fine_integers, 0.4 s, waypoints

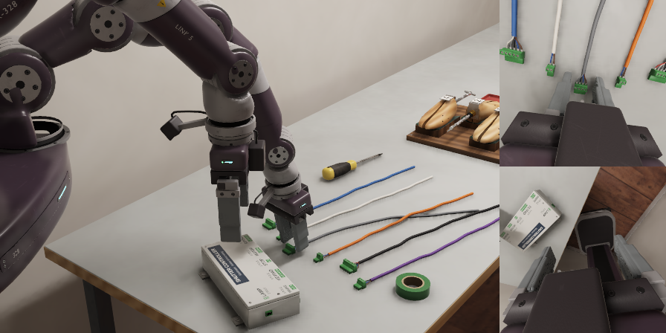R 408 75 268, 0 0 -100, 0 -100 0, 94. L 478 408 26, 13 13 -98, 70 -72 -1, 35. Camera 534 -815 769, -10 90 -43, 99 10 -4
40762,7467,26785,31397,7,-29,9400,47821,40840,2562,-28288,-11500,-2625,3503

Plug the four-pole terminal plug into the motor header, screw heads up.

40744,7447,26788,31406,6,-18,9400,47929,41009,1607,-28286,-11484,-2672,3503
